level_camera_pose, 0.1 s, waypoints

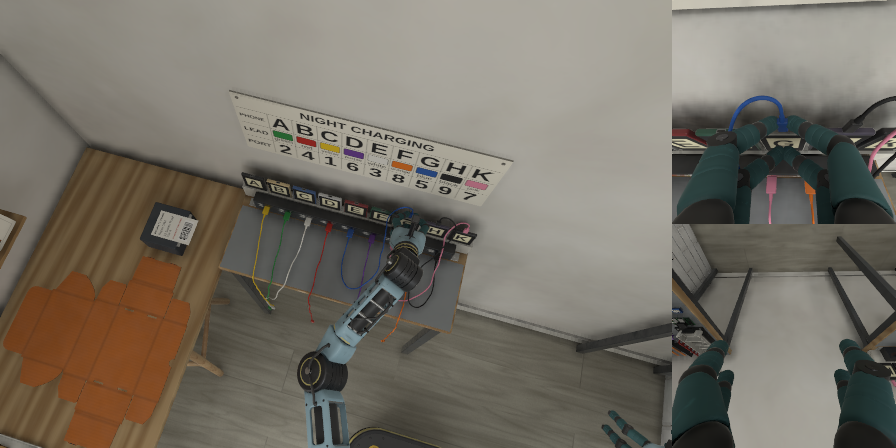R 653 1171 -61, 16 82 55, -96 0 28, 112, tips 19 -66 131, 19 66 131, -19 66 131, -19 -66 131. L 188 1235 441, 19 62 76, 96 4 -27, 5, tips 20 9 130, 19 -12 130, -19 -5 130, -19 5 130. Base. Camera 2227, 0 94 33, 100 0 0
R663793235516582555404500528112t500500500i500500500m500500500r500500500 L547809360519562576596504473005t500500500i500500500m500500500r500500500 B500500500

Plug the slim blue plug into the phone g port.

L547811361519563576596503473000t498479489i501535476m500530477r500469476
